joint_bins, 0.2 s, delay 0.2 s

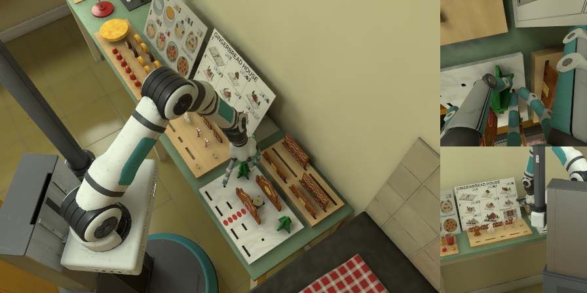R joints -51 52 103 -33 24 107, 436 374 73, 22 -9 -97, 87 -43 23, 18, tips 0 -17 146, 114 -37 128, 10 14 146, -10 14 147, -112 -37 130. Torso joints 865. Base. Camera 463 -302 1370, -9 50 -86, 99 9 -6

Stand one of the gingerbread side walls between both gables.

130 110 134 143 136 104 29 128 128 128 124 129 132 128 128 128 128 127 127 128 128 128 128 128 128 128
